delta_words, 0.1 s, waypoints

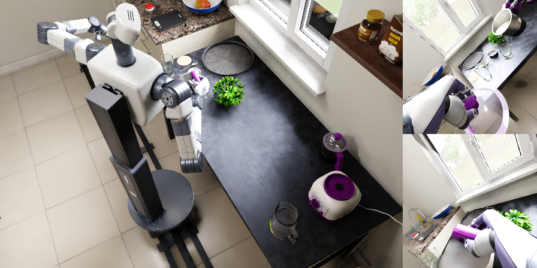R -95 1312 1349, -44 33 84, 87 -9 49, 0, tips 15 39 122, 21 53 124, 5 45 120, -11 47 118, -28 48 108. L -551 1331 1672, 15 99 4, -96 16 -22, 12, tips 16 -27 123, 24 -58 128, 3 -49 124, -12 -47 122, -28 -49 109. Base. Camera 2359, -4 80 59, 100 5 0

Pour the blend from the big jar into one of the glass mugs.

R up 3 tipaway 0t504532485i498473485m500498499r498514507l501499500 L left 1 up 1 near 1 tipaway 0 close 12t505463484i494532485m501507496r500499500l500500500 B500500500
